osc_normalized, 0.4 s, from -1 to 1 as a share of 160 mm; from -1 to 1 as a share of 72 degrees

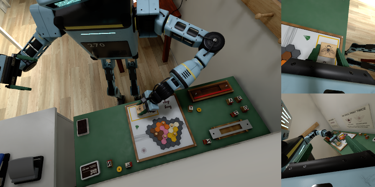R 396 -236 381, 17 98 -7, 91 -18 -38, 110. L 431 191 56, 16 -62 -77, -97 -26 1, 50. Base. Camera 727 242 847, -45 -5 -89, -1 100 -6

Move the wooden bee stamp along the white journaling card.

[0.000, 0.000, 0.000, 0.000, 0.000, 0.000, -1.00, 0.018, -0.069, -0.045, 0.000, 0.000, 0.000, 0.27, 0.000, 0.000, 0.000]
